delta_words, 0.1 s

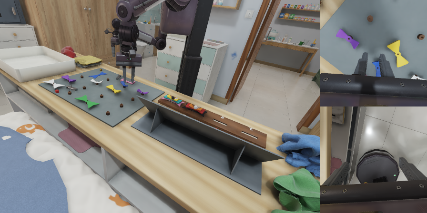R -297 322 1231, 0 100 0, 23 0 97, 110. L -118 299 693, 0 100 0, -97 0 -23, 25. Base. Camera 1157, 6 53 85, 99 -12 0

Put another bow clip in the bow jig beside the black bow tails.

R right 0 L left 36 down 1 away 43 cw 7 B500500500
